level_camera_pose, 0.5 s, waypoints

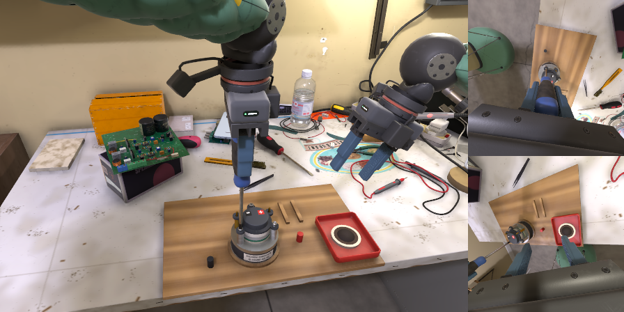R 218 338 465, -42 91 -7, 89 42 15, 60. L 15 272 391, 0 100 0, -10 0 99, 29. Camera 1261, 0 56 83, 100 -1 0
R555584366458591493589542515060 L504568348500600500490500599029

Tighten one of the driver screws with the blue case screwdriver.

R554585366 L504569348500600500565500576000
